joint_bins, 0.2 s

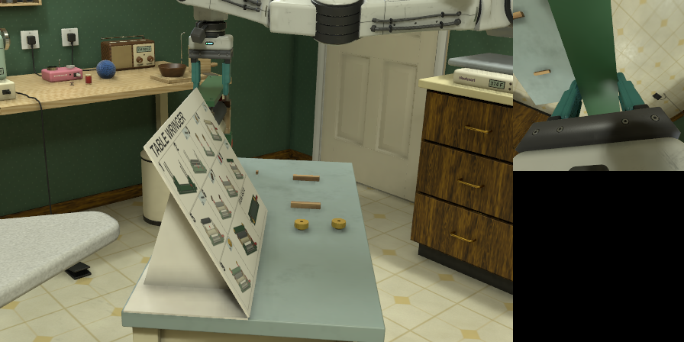R joints -47 83 74 51 -74 -98 60, 933 206 223, 0 0 -100, 88 47 0, 58. Torso joints 449. Base. Camera 76 1376 517, 50 -80 -32, -84 -53 2

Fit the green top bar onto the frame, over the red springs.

128 127 128 129 128 129 128 114 128 128 128 128
